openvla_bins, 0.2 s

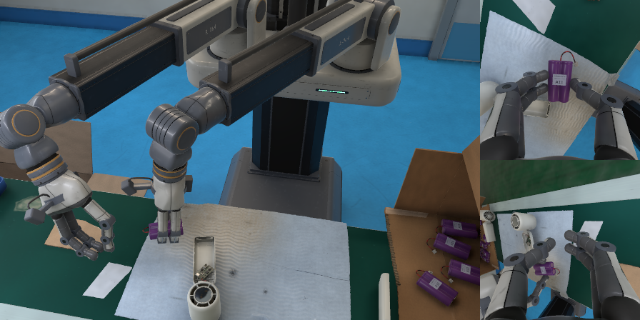R -248 153 767, 44 84 31, -87 30 40, 13, tips 0 -16 145, 12 15 147, -12 15 147. L -147 131 859, -15 74 65, -19 -67 72, 31, tips 0 23 145, 12 -24 147, -12 -25 146. Camera 1503, -1 -73 -68

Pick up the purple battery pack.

132 122 132 148 145 135 27 128 128 128 128 128 128 128 128 128 133 122 121 107 126 138 32 128 128 128 128 128 128 128 128 128
